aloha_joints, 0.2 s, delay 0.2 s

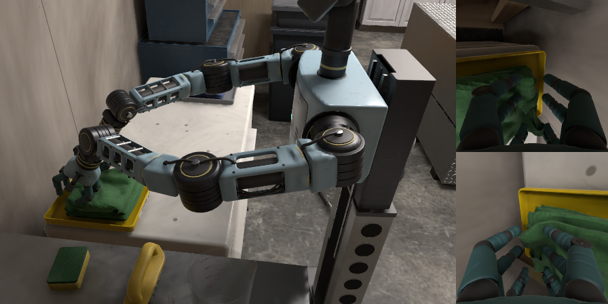R joints 79 4 -79 47 -122 60 49, 710 -18 92, 54 14 -83, -84 10 -53, 33, tips 19 -25 131, 19 25 131, -19 25 131, -19 -25 131. L joints 81 15 -85 53 -115 60 35, 715 99 89, 52 -9 -85, 85 -10 52, 33, tips 18 25 131, 19 -25 131, -19 -25 131, -19 25 131. Torso joints 695. Base. Camera 271 825 764, 3 -81 -59, -100 -4 1
[1.422, 0.264, -1.477, 0.919, -2.005, 1.042, 0.614, 0.30, 0.018, 0.025, 0.131, 0.019, -0.025, 0.131, -0.019, -0.025, 0.131, -0.019, 0.025, 0.131, 1.378, 0.074, -1.374, 0.814, -2.129, 1.048, 0.856, 0.30, 0.019, -0.025, 0.131, 0.019, 0.025, 0.131, -0.019, 0.025, 0.131, -0.019, -0.025, 0.131, 0.695, 0.000, 0.000, 0.000]

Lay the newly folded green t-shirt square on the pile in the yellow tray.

[1.408, 0.263, -1.495, 0.917, -2.087, 0.933, 0.665, 0.30, 0.018, 0.025, 0.131, 0.019, -0.025, 0.131, -0.019, -0.026, 0.131, -0.019, 0.025, 0.131, 1.371, 0.065, -1.402, 0.791, -2.203, 0.955, 0.885, 0.30, 0.019, -0.025, 0.131, 0.019, 0.025, 0.131, -0.019, 0.026, 0.131, -0.019, -0.025, 0.131, 0.695, 0.000, 0.000, 0.000]
